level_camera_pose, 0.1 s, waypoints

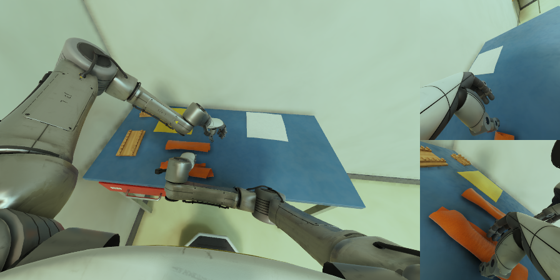R -113 641 343, 1 100 0, 10 0 99, 56, tips 13 15 134, 25 87 135, 7 87 135, -12 88 131. L 39 578 494, 0 100 0, -84 -1 -54, 39, tips 14 -23 134, 25 -79 135, 6 -78 136, -12 -79 131. Base. Head 6 50. Camera 795, 0 77 64, 100 0 0
R472660336501600500510500599056t500500500i500500500m500500500r500500500 L510645373500600500416499446039t500500500i500500500m500500500r500500500 B500500500 E500500

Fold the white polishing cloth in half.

R472655336500600500510500599056 L510643373500600500418500443039i500501500m500499500
